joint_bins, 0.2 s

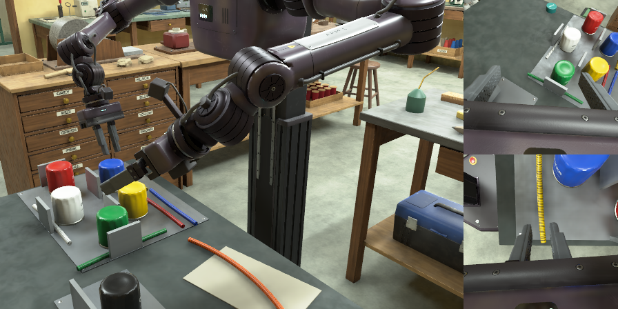R joints 34 62 -57 113 -68 -11 -148, 361 -178 862, -3 37 -93, 100 8 0, 24. L joints 56 80 -69 97 -36 31 -126, 534 280 1021, 38 -73 -57, -88 -47 1, 110. Torso joints 793. Base. Camera 848 917 1355, -59 -70 -40, -77 64 1

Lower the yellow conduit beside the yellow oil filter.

124 120 123 120 135 121 122 56 128 128 128 128 128 128 128 254 128 128 128 128
